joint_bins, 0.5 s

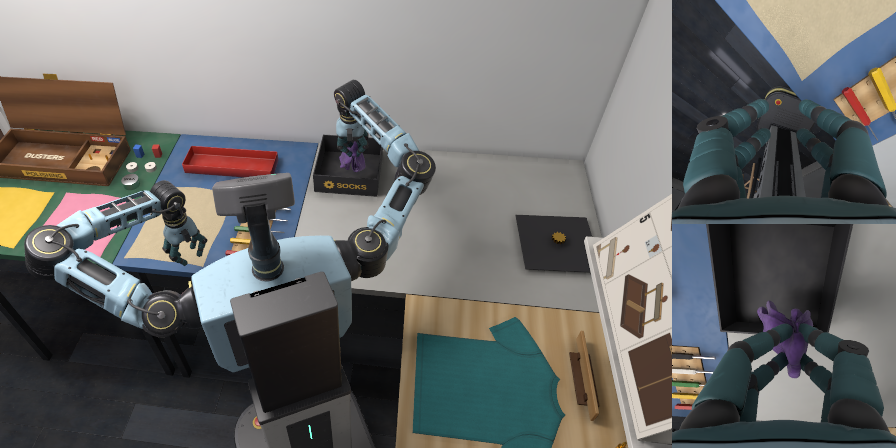R joints 98 54 -82 74 -95 100 -48, 565 -380 178, 12 -5 -99, -39 -92 0, 2, tips 19 1 129, 19 20 130, -19 20 130, -19 -1 130. L joints 129 50 -124 124 -71 75 -5, 386 175 111, 0 0 -100, 35 -94 0, 30, tips 19 23 131, 19 -23 131, -19 -23 131, -19 23 131. Torso joints 580. Base. Camera -682 74 1279, 65 -20 -74, -33 -94 -3

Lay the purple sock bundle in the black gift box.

130 109 127 66 117 118 97 0 128 128 128 128 128 128 128 128 128 128 128 128 128 128 128 128 128 128 128 68 128 128 128 128 128 128 128 128 128 128 128 128 128 128 128 128
